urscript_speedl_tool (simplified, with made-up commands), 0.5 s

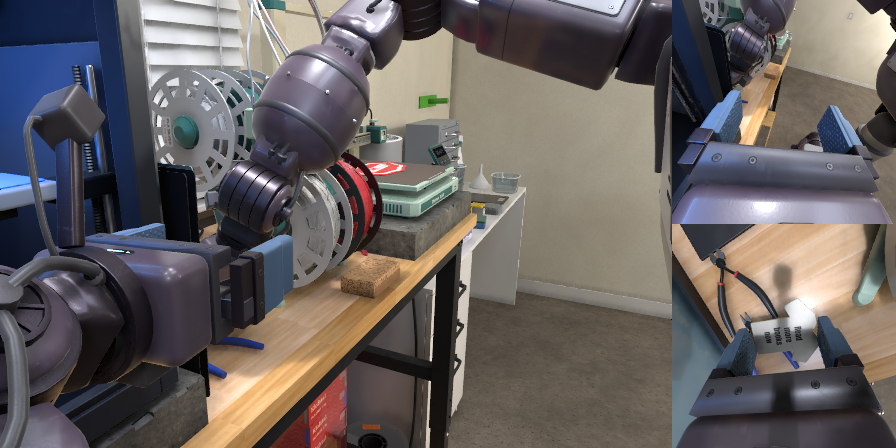R -151 293 645, -32 89 32, 71 0 70, 76. L -88 124 339, 34 7 94, 94 -1 -34, 94. Camera 1270, 0 28 96, 100 1 0

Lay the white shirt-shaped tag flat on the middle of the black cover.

right: speedl(in_tool([0.195, -0.079, 0.098, -0.05, 0.00, 0.09]), a=5)
right: rq_move(82)
left: speedl(in_tool([0.000, 0.000, 0.000, 0.00, 0.00, 0.00]), a=5)
left: rq_move(0)
